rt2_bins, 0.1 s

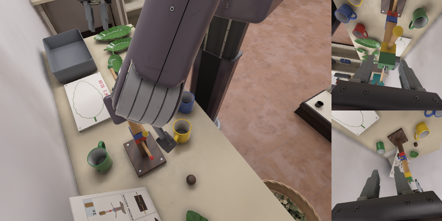R 367 -206 368, 50 50 -71, -70 71 1, 35. L 517 105 364, -20 -57 -80, 94 -34 0, 58. Base. Camera 644 333 694, -42 -38 -82, -65 76 -2

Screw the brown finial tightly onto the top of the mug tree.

0 128 128 128 128 128 128 161 124 134 131 131 128 137 89 128 128 128
